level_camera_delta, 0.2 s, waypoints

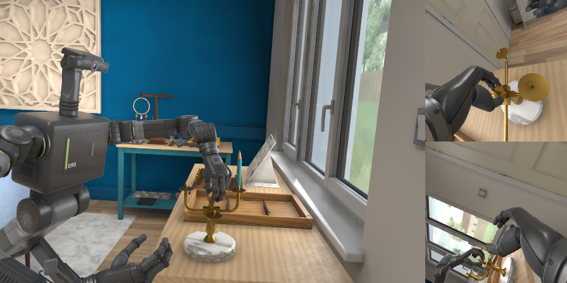R -119 331 661, 44 -42 80, 86 -5 -50, 50, tips 15 14 125, 24 79 125, 6 79 125, -10 40 66, -21 39 59. L 16 321 970, 0 100 0, -48 0 88, 19, tips 15 -29 124, 24 -65 125, 6 -62 125, -10 -42 56, -22 -42 51. Base. Camera 499, 1 14 99, 100 -5 0

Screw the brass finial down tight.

R500500500500499499501t500500500i500501501m501501500r500500500l500500500 L500500500499509500485t502472490i498515495m500510495r501500500l500500500 B500500500
